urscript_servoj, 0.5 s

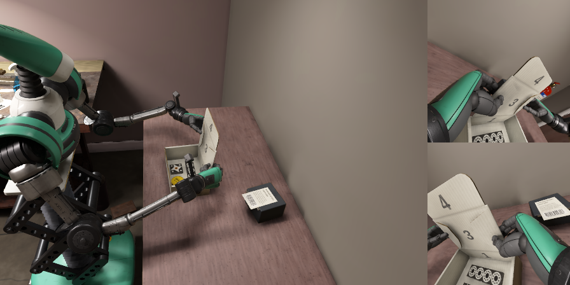R joints 29 25 -14 90 72 -51 28, 593 -100 994, 4 88 -47, 100 -2 3, 0, tips 24 48 119, 20 61 125, 5 60 124, -12 59 121, -27 60 109. L joints 25 13 -3 86 84 -53 21, 591 88 1023, 3 -99 -12, -100 -2 -1, 0, tips 17 -46 119, 20 -61 124, 4 -60 123, -12 -57 122, -28 -60 109. Torso joints 299. Base. Camera 404 -933 1805, 18 76 -63, 98 -19 6
servoj([0.5086, 0.4400, -0.2530, 1.5671, 1.2611, -0.8952, 0.4873]) # right
rq_move(255) # right
set_thumb([0.024, 0.048, 0.119]) # right
set_index([0.020, 0.061, 0.125]) # right
set_middle([0.005, 0.060, 0.124]) # right
set_ring([-0.012, 0.059, 0.121]) # right
set_little([-0.027, 0.060, 0.109]) # right
servoj([0.4378, 0.2279, -0.0587, 1.5026, 1.4635, -0.9253, 0.3591]) # left
rq_move(255) # left
set_thumb([0.017, -0.046, 0.119]) # left
set_index([0.020, -0.061, 0.124]) # left
set_middle([0.004, -0.060, 0.123]) # left
set_ring([-0.012, -0.057, 0.122]) # left
set_little([-0.028, -0.060, 0.109]) # left
set_torso([0.299])
set_base([0.000, 0.000, 0.0000])

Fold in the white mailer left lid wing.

servoj([0.5100, 0.4297, -0.2715, 1.5421, 1.2515, -0.9032, 0.4875]) # right
set_thumb([0.021, 0.071, 0.105]) # right
set_index([0.020, 0.040, 0.116]) # right
set_middle([0.004, 0.051, 0.120]) # right
set_ring([-0.012, 0.055, 0.120]) # right
servoj([0.4416, 0.2229, -0.0575, 1.4564, 1.4876, -0.9407, 0.3096]) # left
set_thumb([0.020, -0.071, 0.105]) # left
set_index([0.020, -0.041, 0.116]) # left
set_middle([0.005, -0.052, 0.120]) # left
set_ring([-0.012, -0.053, 0.120]) # left
set_little([-0.027, -0.060, 0.109]) # left
set_base([0.000, 0.000, -0.0009])
